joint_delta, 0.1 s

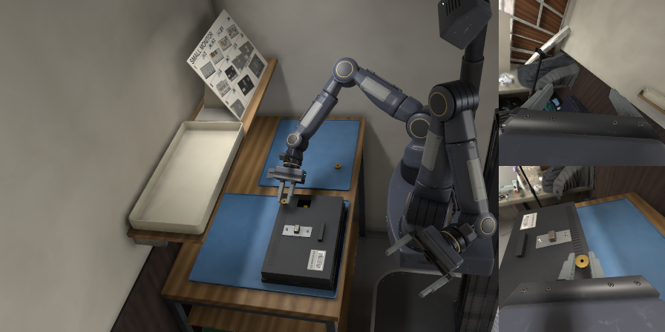R joints 21 62 31 90 17 27 77, 545 7 108, 14 81 -57, 99 -17 0, 25. L joints 77 -31 -50 149 86 74 56, 116 467 372, 73 68 -7, 66 -66 35, 110. Torso joints 578. Base. Camera 139 1203 1370, 30 -70 -65, -95 -25 -17

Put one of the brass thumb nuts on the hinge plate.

R439523495483496507506476 L500500499500499501500500 B500500500
